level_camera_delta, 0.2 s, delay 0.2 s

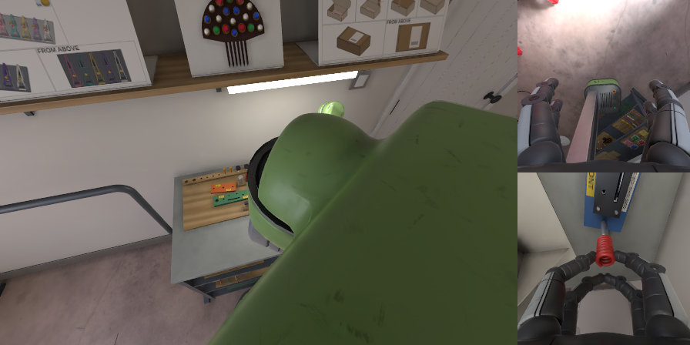R 353 669 644, 30 95 4, -10 -1 99, 20, tips 18 -16 147, 18 21 147, -18 6 143, -18 -5 143. L -299 603 -562, 0 100 0, -82 0 58, 126, tips 18 74 147, 18 -74 147, -18 -74 147, -18 74 147. Base. Head -60 52. Camera 1662, 0 78 62, 100 0 0

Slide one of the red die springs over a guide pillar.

R498506500500500500485t500517493i500473489m500487493r500513493 L500500500500500500500 B500500500 E499500
